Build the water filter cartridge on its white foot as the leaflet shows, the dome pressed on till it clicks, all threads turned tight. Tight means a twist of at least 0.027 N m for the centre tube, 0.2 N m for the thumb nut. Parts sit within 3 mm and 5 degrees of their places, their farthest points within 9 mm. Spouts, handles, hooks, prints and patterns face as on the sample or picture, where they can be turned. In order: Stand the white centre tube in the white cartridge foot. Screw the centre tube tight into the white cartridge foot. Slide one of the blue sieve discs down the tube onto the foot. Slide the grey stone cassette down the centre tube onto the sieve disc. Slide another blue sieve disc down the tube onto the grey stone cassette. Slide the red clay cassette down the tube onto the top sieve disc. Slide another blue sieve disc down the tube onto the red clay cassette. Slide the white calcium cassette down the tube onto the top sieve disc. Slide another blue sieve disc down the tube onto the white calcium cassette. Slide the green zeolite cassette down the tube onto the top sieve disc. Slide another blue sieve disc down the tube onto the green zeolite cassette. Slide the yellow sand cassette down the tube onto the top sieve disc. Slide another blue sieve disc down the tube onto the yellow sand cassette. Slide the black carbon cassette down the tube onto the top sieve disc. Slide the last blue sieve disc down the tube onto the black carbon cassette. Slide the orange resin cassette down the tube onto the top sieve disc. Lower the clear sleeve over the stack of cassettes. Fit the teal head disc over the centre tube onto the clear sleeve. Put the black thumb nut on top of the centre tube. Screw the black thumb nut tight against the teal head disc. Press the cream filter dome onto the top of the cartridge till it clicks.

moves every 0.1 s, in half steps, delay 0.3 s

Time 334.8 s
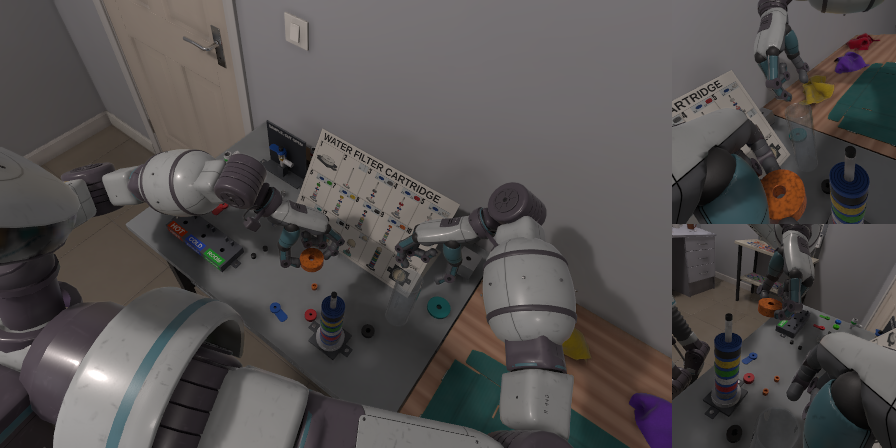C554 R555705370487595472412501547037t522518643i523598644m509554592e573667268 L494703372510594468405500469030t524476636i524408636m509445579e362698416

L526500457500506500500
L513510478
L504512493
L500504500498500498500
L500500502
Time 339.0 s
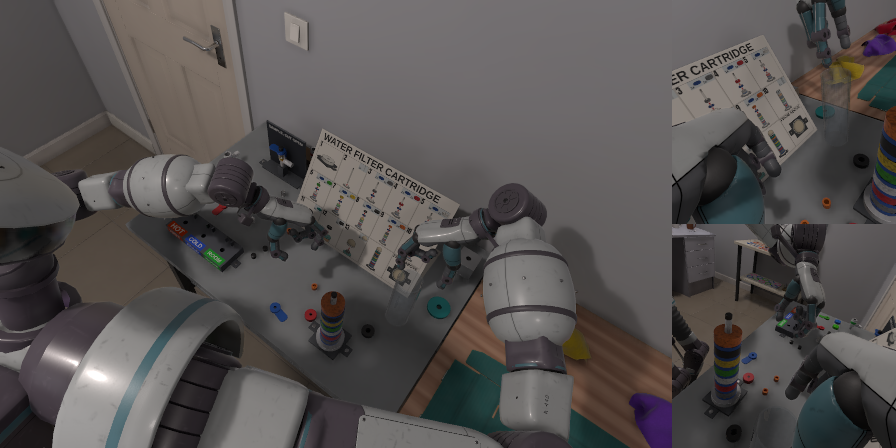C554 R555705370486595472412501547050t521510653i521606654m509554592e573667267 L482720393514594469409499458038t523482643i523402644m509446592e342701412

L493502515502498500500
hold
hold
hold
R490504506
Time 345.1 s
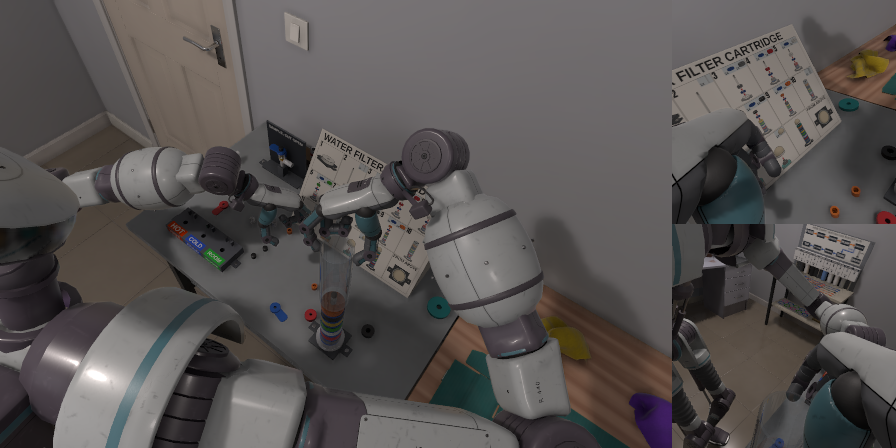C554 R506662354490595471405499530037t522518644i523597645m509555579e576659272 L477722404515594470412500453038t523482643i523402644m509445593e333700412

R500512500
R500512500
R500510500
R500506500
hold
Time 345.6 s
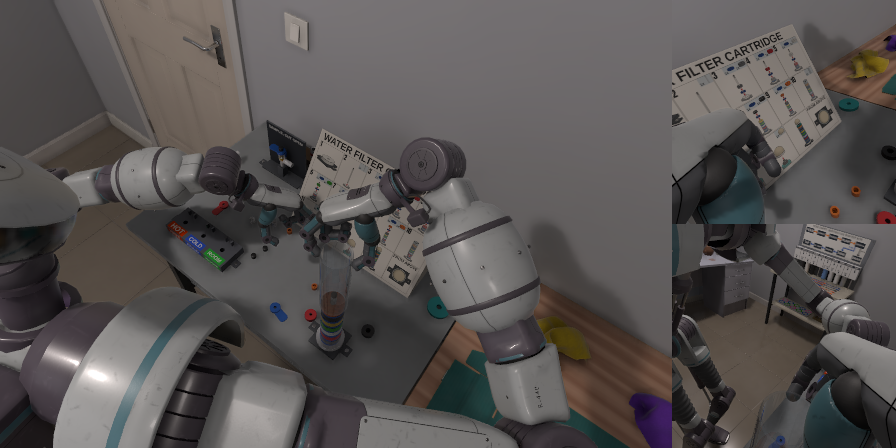C554 R505667354490595471405499530037t522518644i523597645m509555579e575659270 L477722404515594470412500453038t523482643i523402644m509445593e333700412

hold
hold
R500510500e503488488
R500524500e502488482
R500542498e498496479
R500556498502500502500e495504476
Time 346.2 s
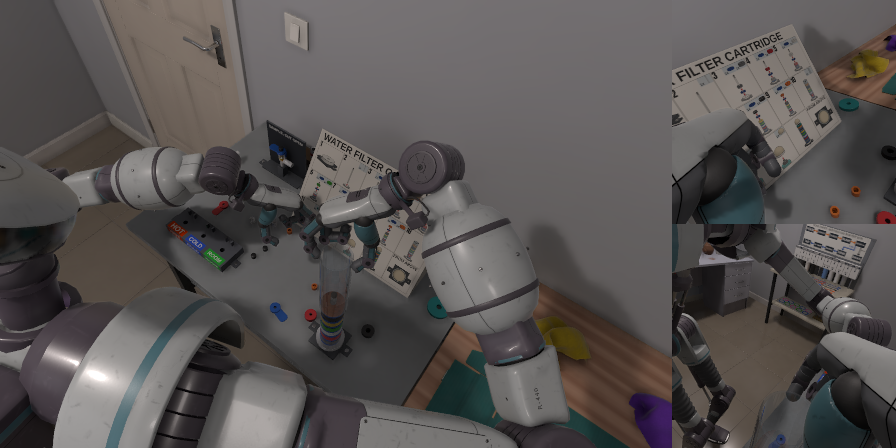C554 R505668354490595471405499530037t522518644i523597645m509555579e575659269 L477722404515594470412500453038t523482643i523402644m509445593e333700412

R502564500e495504474
R502566500
R502564500
R500562500
R500548500 L500500500
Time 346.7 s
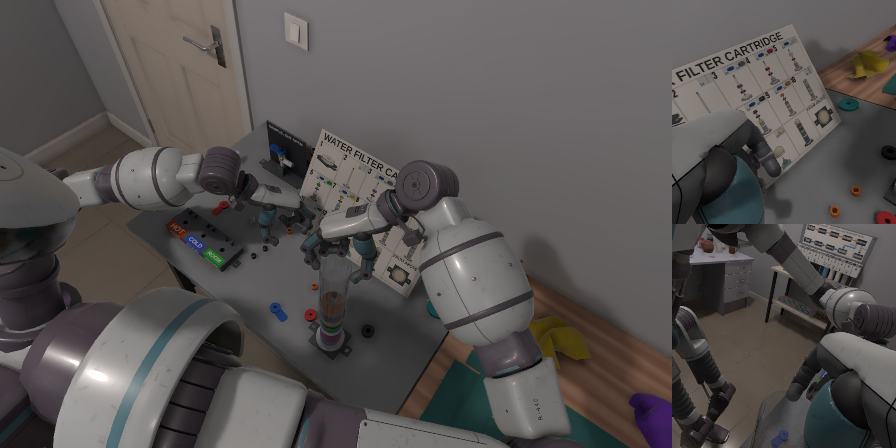C554 R506680353489595471405498530037t522518644i523597645m509555579e575658264 L477722404515594470412500453038t523482643i523402644m509445593e333700412

R500532500
R500514500
hold
R500498500
hold
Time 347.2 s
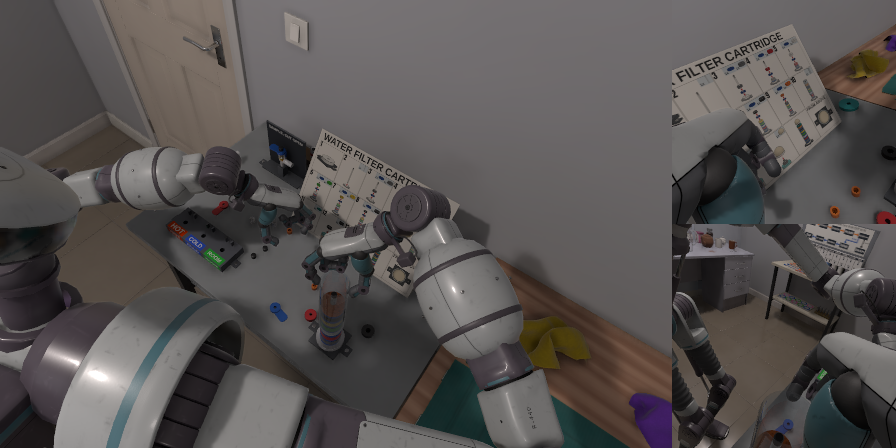C554 R506694353489595471405498530037t522518644i523597645m509555579e573661261 L477722404515594470412500453038t523482643i523402644m509445593e333700412

R500500500
R500508500
R500520500
R500538500
R500550500
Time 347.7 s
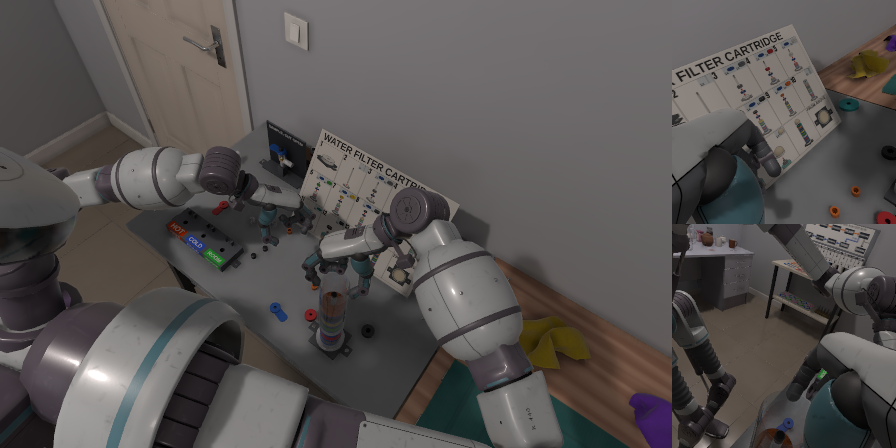C554 R506695353489595471405498530037t522518644i523597645m509555579e573661261 L477722404515594470412500453038t523482643i523402644m509445593e333700412

R500554500
R500552500
R500542500
R500530500
R500522500
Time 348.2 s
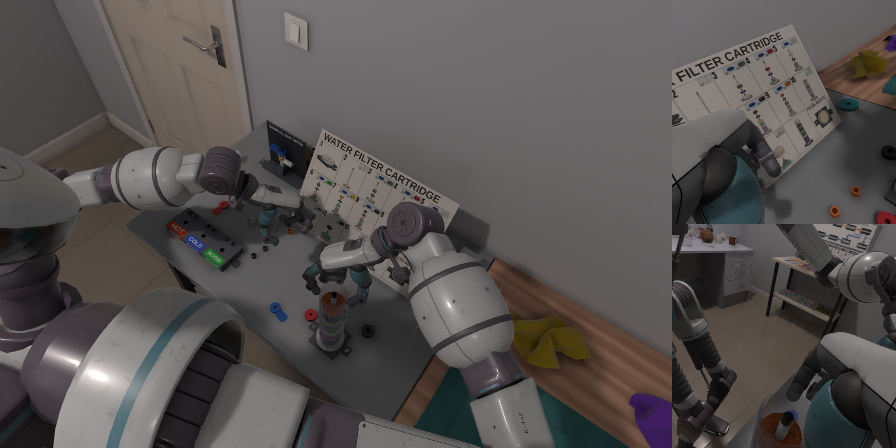C554 R506707353489595471405498530037t522518644i523597645m509555579e572664259 L477722404515594470412500453038t523482643i523402644m509445593e333700412

R500518500
R500512500
R500508500
R500504500
hold
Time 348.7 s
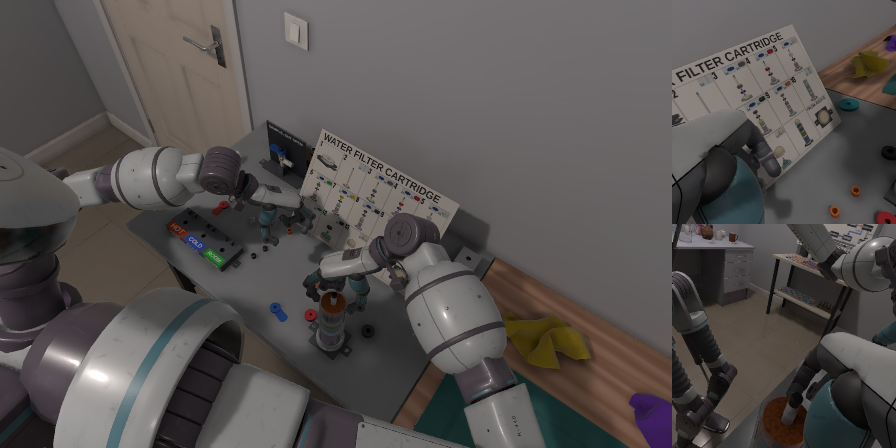C554 R506715353489595471405498530037t522518644i523597645m509555579e571668259 L477722404515594470412500453038t523482643i523402644m509445593e333700412

hold
Rt500503500i500496499
R500500500t499500500i500499500
R500498500t500500501i500501501
R500494502t500500502i500501503
R501490504i500501503
R504482509t500499504i500501504
R516462522498502502500t499497507i500501507m500500501
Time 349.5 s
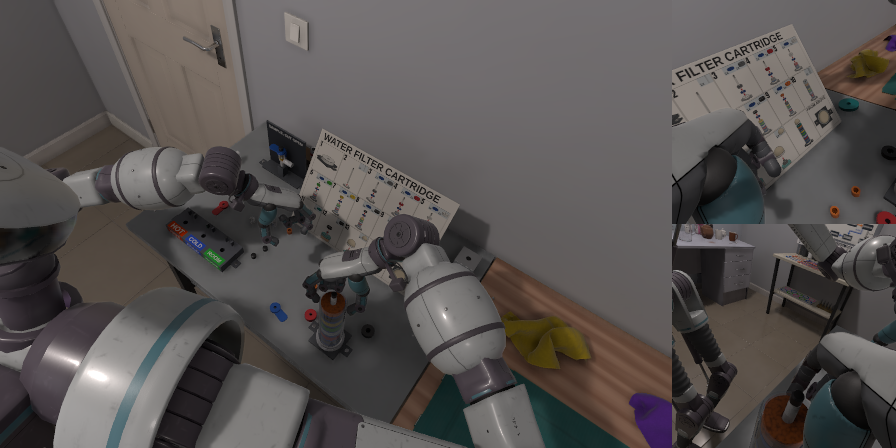C554 R506715353489595471405498530040t522517645i523599645m509555579e571668258 L477722404515594470412500453038t523482643i523402644m509445593e333700412

R530452533496506501500t499496507i499501506m500499506
R554476545491512502500t499497504i499503504m500498509
R575514549487518503500t501498501i499503501m500499509
R587544544487522505500t503498500m500500507
R591558534489522504500m500501505
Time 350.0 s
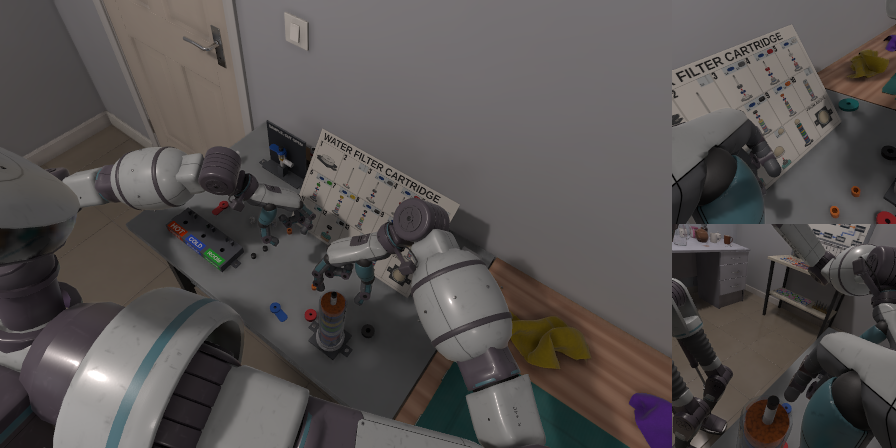C554 R510706358488595470406499533044t521513653i522601654m509554583e571669262 L477722404515594471412500453038t523482643i523402644m509445593e333700412

R591562522491522502500t499499500
R595560517493522503500
R597558513494524501500
R598558509494524501500
R598558509494524501500
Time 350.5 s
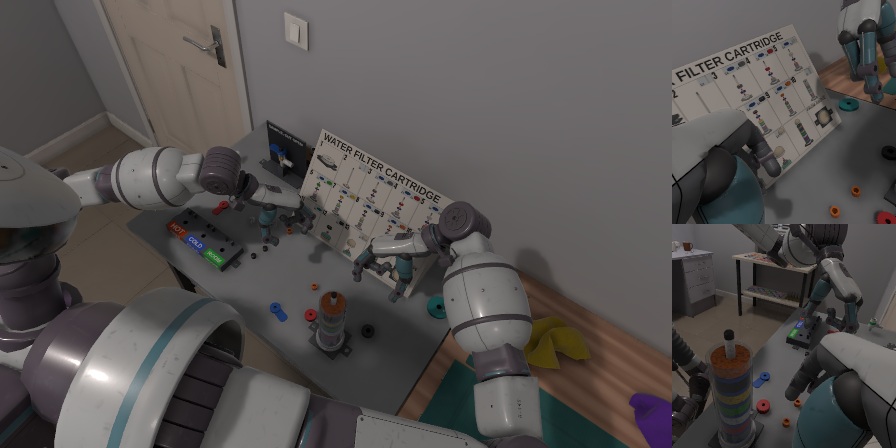C554 R533719367477590463414499551048t523511653i521604654m509554592e570675266 L477722404515594471412500453038t523482643i523402644m509445593e333700412

R598558509494524501500e496512509
R598558509496524501500e495514515
R600558510496524501500e493520521
R598560511496526501500
R594562512496526501500
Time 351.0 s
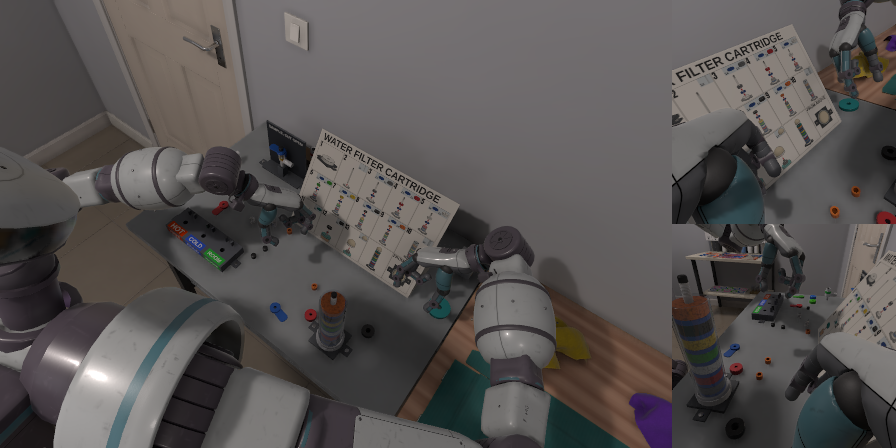C554 R558733370466587464427500569048t521511653i521604654m509554592e569679267 L477722404515594471412500453038t523482643i523402644m509445593e333700412

R579560513498522500500
R559562509498516498500
R534552505498508498500
R514536501498504498500
R504518499
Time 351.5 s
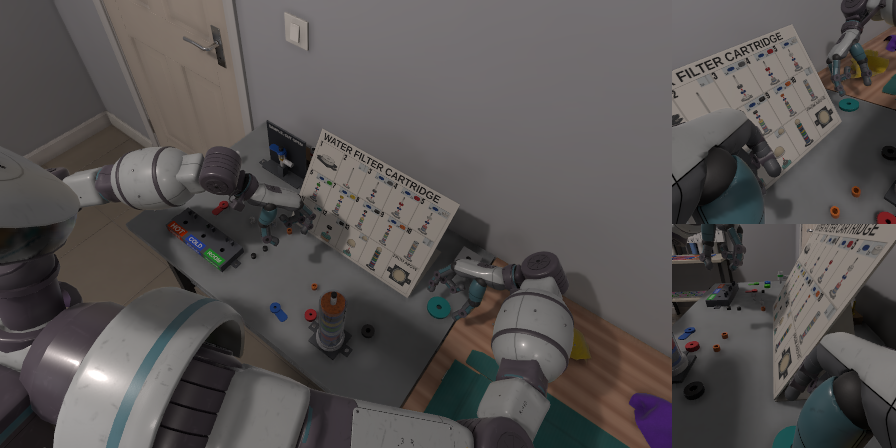C554 R581748373456584470444500583048t521511653i521604654m509554592e566686275 L477722404515594471412500453038t523482643i523402644m509445593e333700412

hold
R500500500
hold
Rt500501499i500498497
R496502507t501505494i501495492
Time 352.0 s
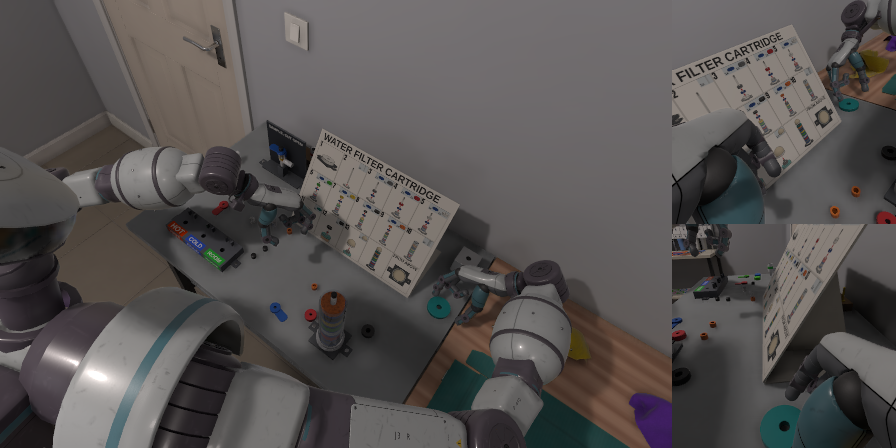C554 R584755373455584470446501584048t521511653i521604654m509554592e565689279 L477722404515594471412500453038t523482643i523402644m509445593e333700412

R491506514t501505497i500498500
R490518516t500505500i500497502m500500498
R491532514t499499500i500499497m500500501
R494534509t500501495i501498495m500500501
R497528503t500500502i500500499m500500501
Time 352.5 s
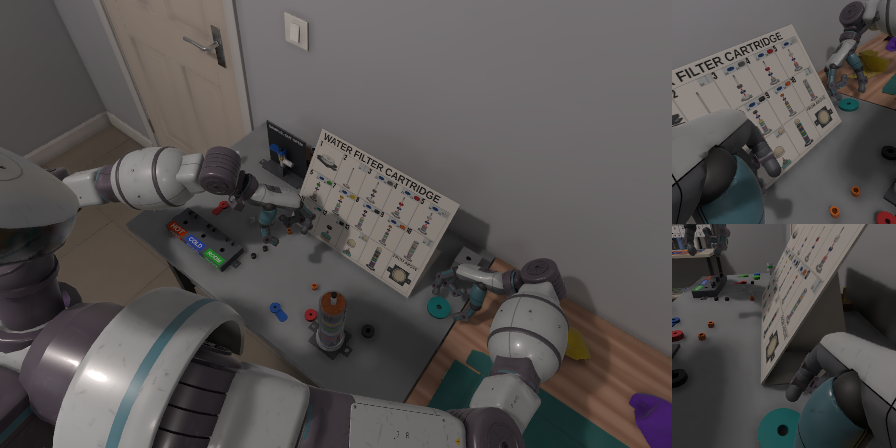C554 R582756375456585470446501584041t522516650i521601651m509554592e564690280 L477722404515594471412500453038t523482643i523402644m509445593e333700412

R500520500t500498500i500501498
R500514498t500500498i500501500
R500508498t499503496i500497499m500500499
R500506500t498506497i500495500m500500496
Rt499508498i501493499
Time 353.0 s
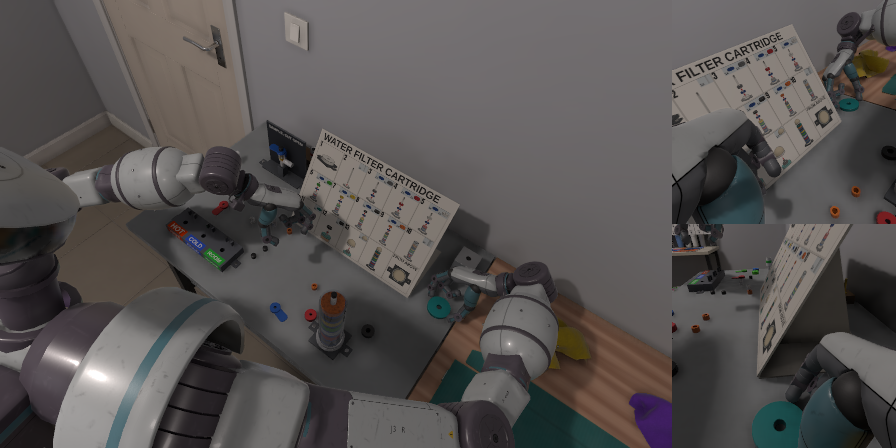C554 R581762377455584470446501584039t523517650i522598648m509554593e562694284 L477722404515594471412500453038t523482643i523402644m509445593e333700412

Rt499506499m500500496
Rm500500496
R497508497t499504500m500500496
R493516494i500497499m500500496
R491520494t499504499m500500496
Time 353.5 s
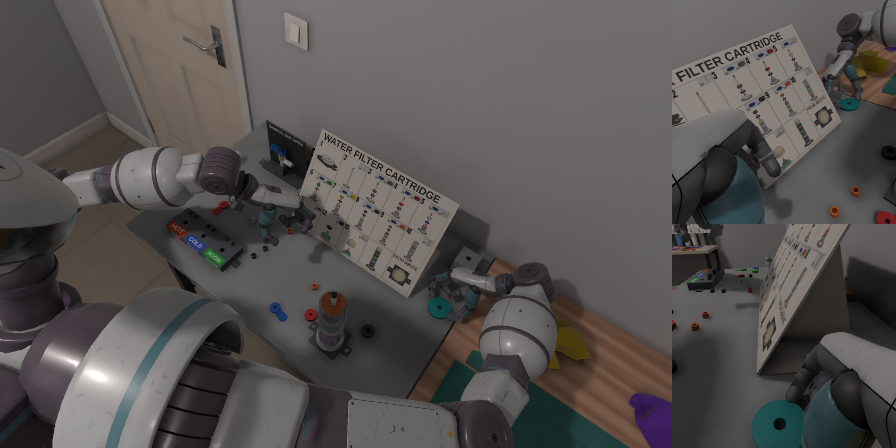C554 R581763377456584470446502584035t523520646i522596647m509554588e562694284 L477722404515594470412500453038t523482643i523402644m509445593e333700412

R491522494m500500496
Rm500500496
Rt498504499i500498499
Rm500501498
Rt498504499
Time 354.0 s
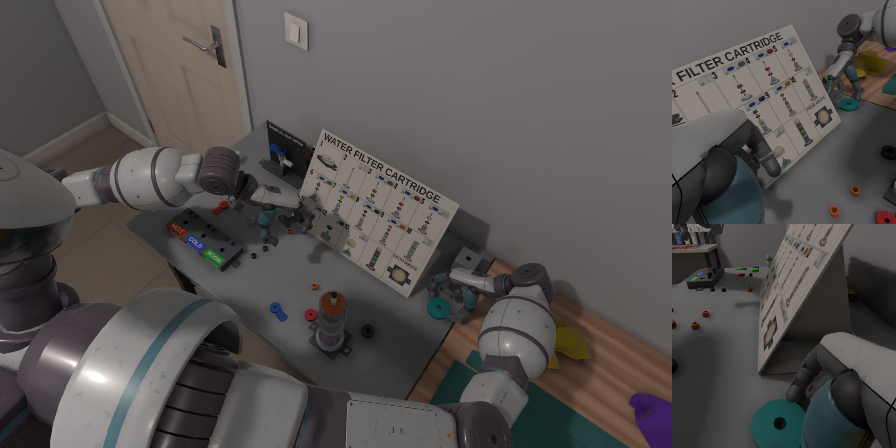C554 R581764377456585471446502584035t524520645i523595646m509554582e562694283 L476722403515594470412500453038t523482643i523402644m509445593e333700411

hold
hold
R495510495t498504499i500497499
R495498495
R495480497e509484488
R497456497t500504499
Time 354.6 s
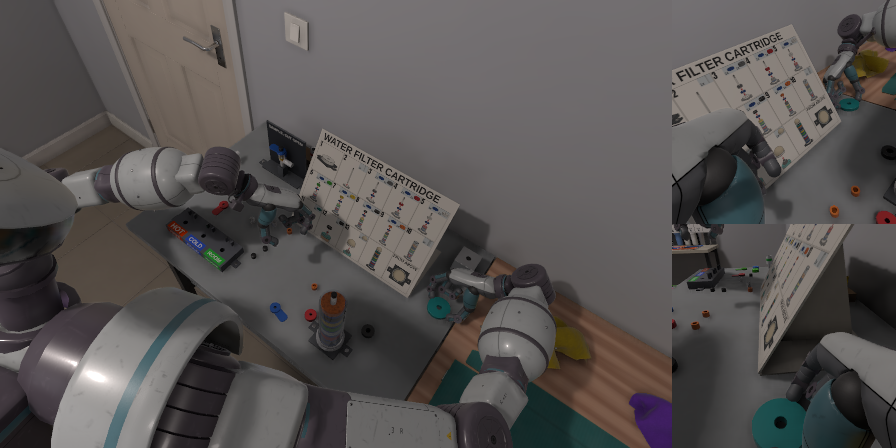C554 R581764377456585471446501584035t524520644i523596645m509555579e562694283 L476722404515594470412500453038t523482643i523402644m509445593e333700411

R495426495500498500500t501504499
R492410492500496500500
R484402488500494502500i500496499
R473404482499490504500
R457414474497486503500
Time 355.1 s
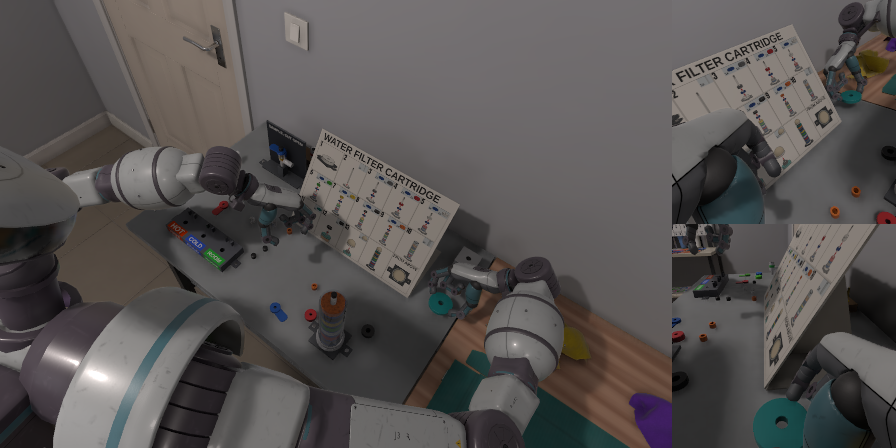C554 R580753375456585470445502584035t523520643i523596644m509555579e564690279 L477722404515594470412500453038t523482643i523402644m509445593e333700412

R443420471497482503500e516456467
R428432472497478505500e512462472
R419436478497478505500
R413444485497478505500
R412444491497478505500
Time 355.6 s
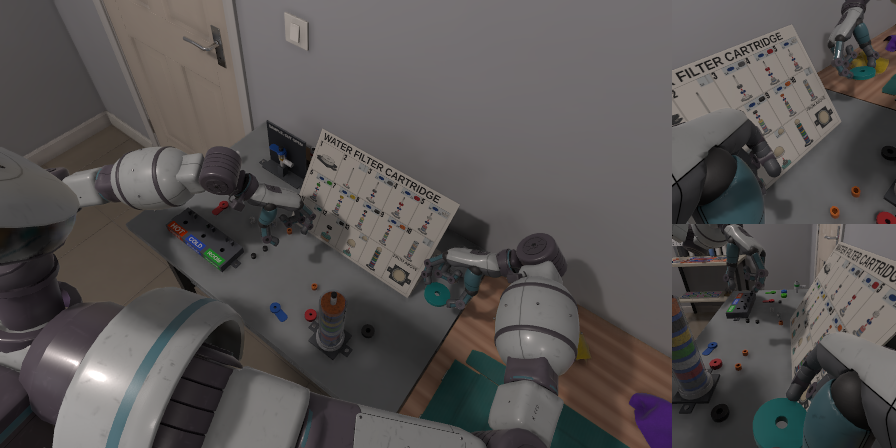C554 R569729370460584464436502577035t523520643i523596644m509555579e569678270 L477722404515594470412500453038t523482643i523402644m509445593e333700411

R410446490497478503500
R408446488497476503500
R407446484499476504500
R408450480499478504500
R409450474500478502500
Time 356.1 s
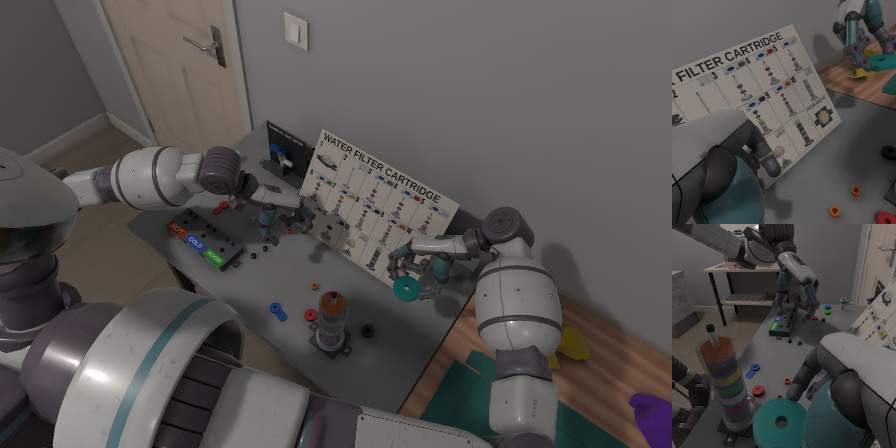C554 R544713365467582453420502560035t523520643i523596644m509555579e571673268 L477722404515594470412500453038t523482643i523402644m509445593e333700412

R410452472502478500500t502504499
R408454470504478501500e502496509
R409458468504478501500e501500513
R417474469504480501500e499508514
R430494474504484501500
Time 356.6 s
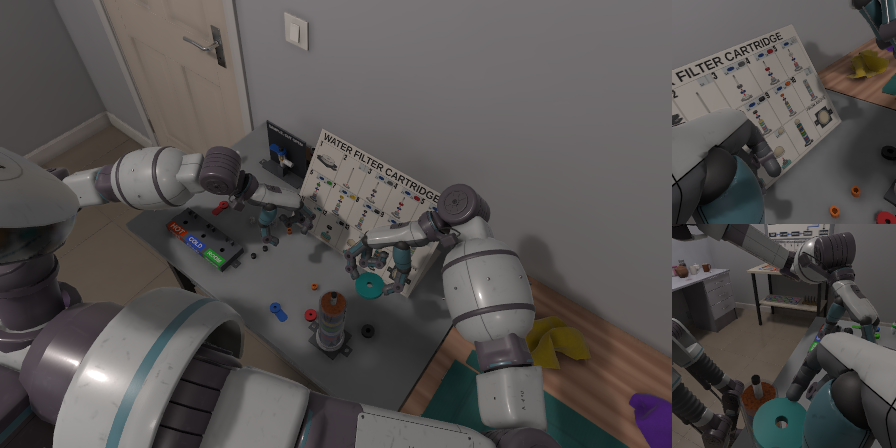C554 R521699358478583449409502542035t524520643i523596644m509555579e571672269 L477722404515594470412500453038t523482643i523402644m509445593e333700412

R456512484502490500500
R481518494
R496514499
R500506502
R500502502500500502500
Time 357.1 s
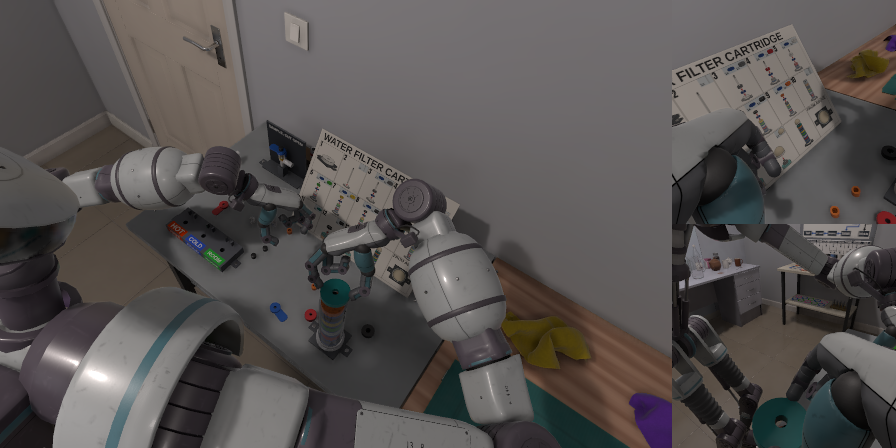C554 R506698353486585449405502530035t525520643i523596644m509555579e571674271 L477722404515594471412500453038t523482643i523402644m509445593e333700412

hold
R500500500
R502498502502500500500
R501498504506500499500
R501502506506500499500
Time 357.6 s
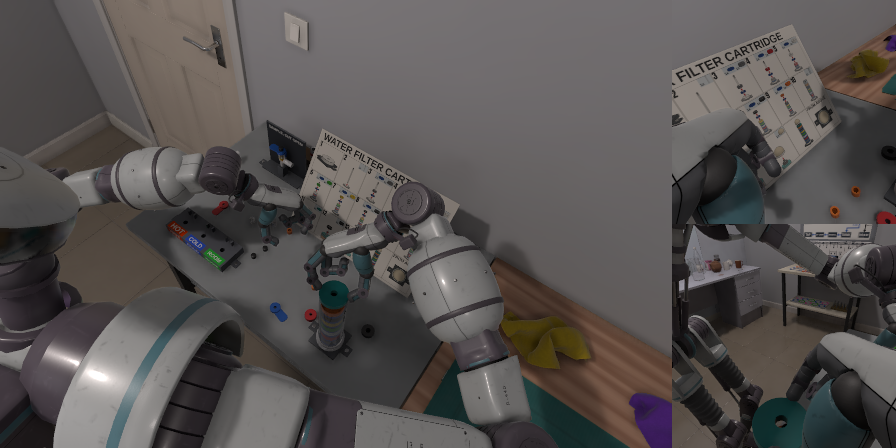C554 R506699353485584449405501530035t525520643i523596644m509555579e571675271 L477722404515594470412500453038t523482643i523402644m509445593e333700412

R499508504504500499500
R500516502502500500500
R500524500
R500532500
R500536500
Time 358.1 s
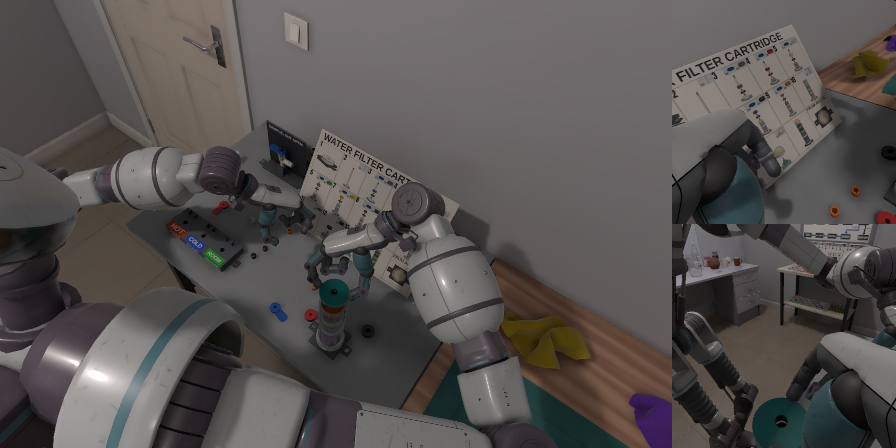C554 R506700354485586452405500530035t525520643i523596644m509555579e571675271 L477722404515594470412500453038t523482643i523402644m509445593e333700412

R500530500
R500520500
R500510500
R500504500
hold
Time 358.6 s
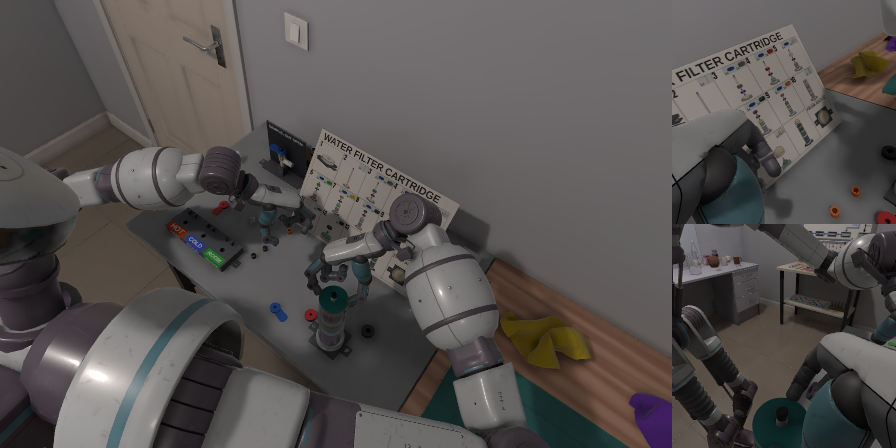C554 R506708354485586452405500530035t525520643i523596644m509555579e569678270 L477722404515594470412500453038t523482643i523402644m509445593e333700412

hold
Lt500501501i500498502m500500501
Lt501506505i501491507m499499514
Lt502517509i504479510m498487538
Lt497525508i506474507m499453556
Lt494524504i507479502m501429546
Lt500514501i508490500m502446523
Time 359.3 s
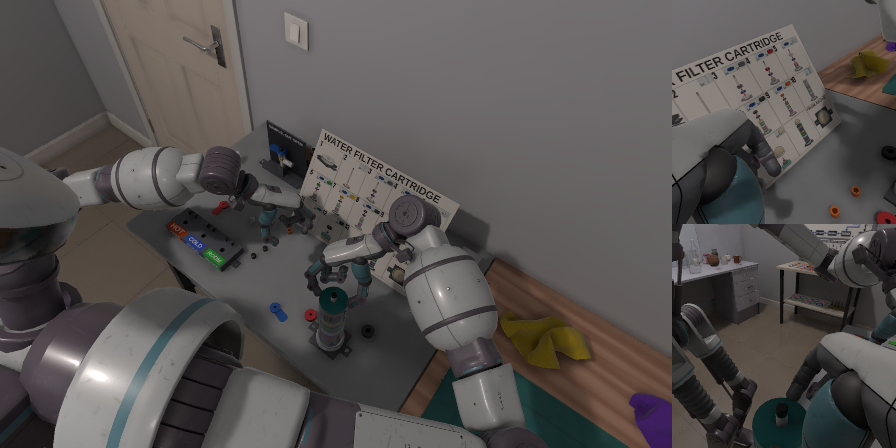C554 R506709354485586452405500530035t525520643i523596644m509555579e569678270 L477722404515594470412500453041t523484644i523399647m509446596e333700412

Rt499504500i500496499 Lt502507500m502469503
Lt502502499i503499500m501487499
Lt500501500
Lm500495500
Rt500503499i500497499 Lt500495501i500504501m500503500
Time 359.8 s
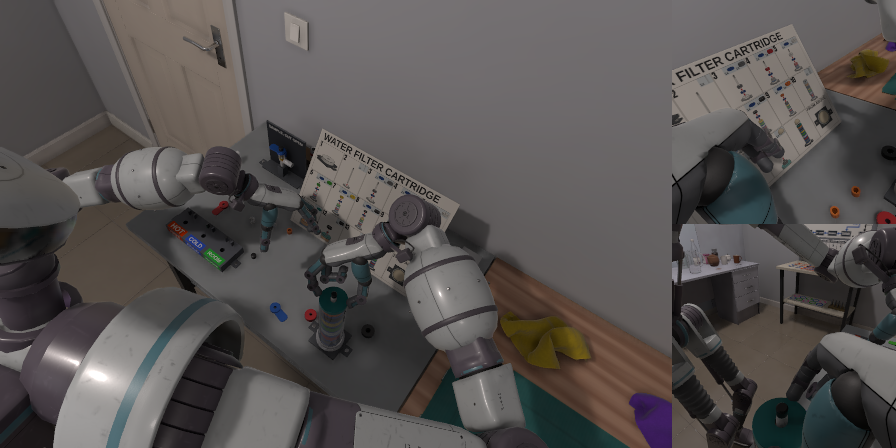C554 R506709354485586452405500530035t525520643i523596644m509555579e569678270 L477722404515594470412500453118t522513652i533370654m509379655e333700412

Rt500501500i500499500 Lt500491501i500508501m500508500
R500498500t500500501i500500501 Lt500489501i500510501m500511500
R500496500t500499502i500501502 Lt499489500i500510500m500511500
R502494502 Lt499489500i500510500m500511500
R504494509500502500500i500500501 Lt500489500i500510500m500511500
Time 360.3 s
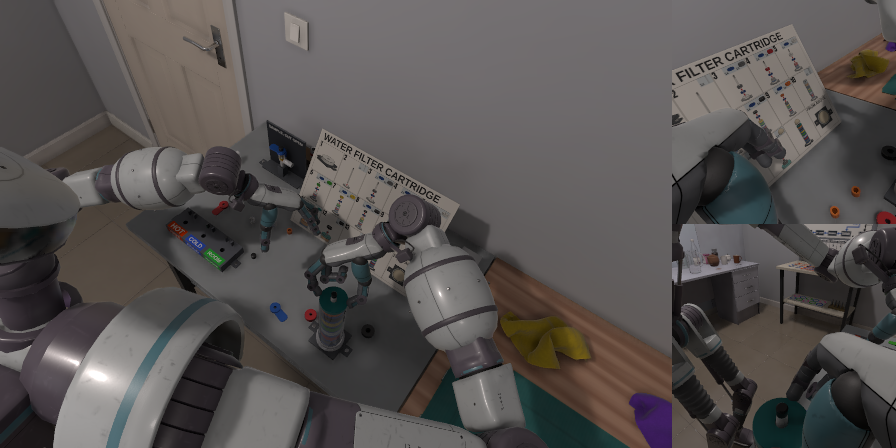C554 R506709354485586452405500530036t524520643i523596644m509555579e569678270 L477722404515594470412500453114t522509653i533375655m509374654e333700412

R512496519500504500500t500500501 Lt500489500i500510500m500511500
R529494535500512500500t499499500i499501500m500499506 L507502495500504500500t500488500i500511500m500511500
R545494549502522500500t499499500 L515506489502508500500t500489500i500511500m500511500
R560496560502530498500m500500507 L529514480504516501500t500490500i500511500m500511500e529494508
R570500564500536498500t499499500i500501500m500500507 L539520472506524501500t500491500i500511500m500511500
